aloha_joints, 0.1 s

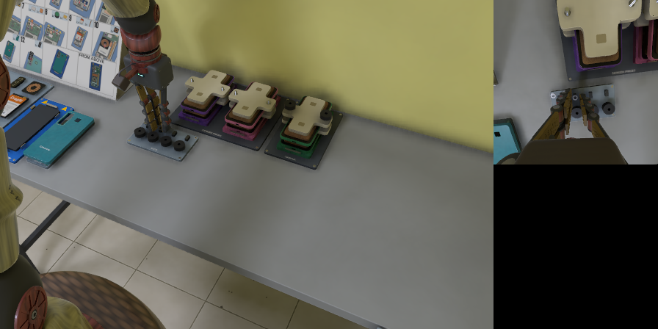R joints -28 29 27 86 0 38 25, 566 287 34, 0 0 -100, 5 -100 0, 17. Torso joints 195. Base. Camera 23 -338 744, 56 39 -73, 56 -83 -2
[-0.491, 0.500, 0.470, 1.506, -0.003, 0.664, 0.439, 0.13, 0.195, 0.000, 0.000, 0.000]

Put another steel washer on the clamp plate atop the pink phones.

[-0.492, 0.503, 0.471, 1.503, -0.003, 0.663, 0.518, 0.13, 0.195, 0.000, 0.000, 0.000]
